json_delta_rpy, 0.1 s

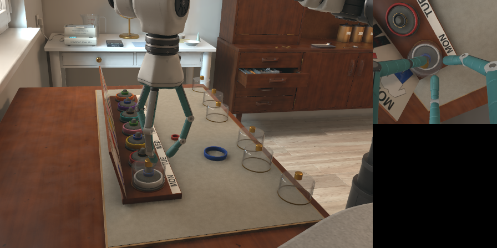R 712 -124 98, 1 0 -100, -20 98 0, 31, tips 0 -22 199, 19 11 200, -19 11 199. Base. Camera 1024 429 438, -52 -76 -40, -84 54 6

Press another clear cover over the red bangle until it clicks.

{"arm": {"position": {"x": -18.6, "y": 12.0, "z": 3.5}, "rotation": {"roll": 0.0, "pitch": -0.1, "yaw": 0.6}}}
